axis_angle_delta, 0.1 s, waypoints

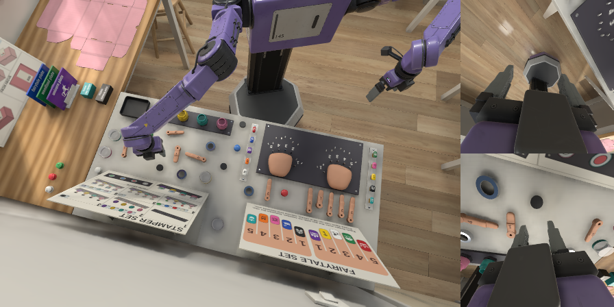R 472 -591 56, -1 0 -100, 2 -100 0, 41. L 400 269 165, 0 0 -100, 27 -96 0, 94. Base. Camera 793 -324 984, -29 2 -96, 14 99 -3

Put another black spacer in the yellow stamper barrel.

right position: 4.0 -0.6 -2.1; rotation: -0.20 -0.83 0.51 0.8
left position: 0.0 0.1 0.0; rotation: -0.03 -0.62 -0.78 0.4
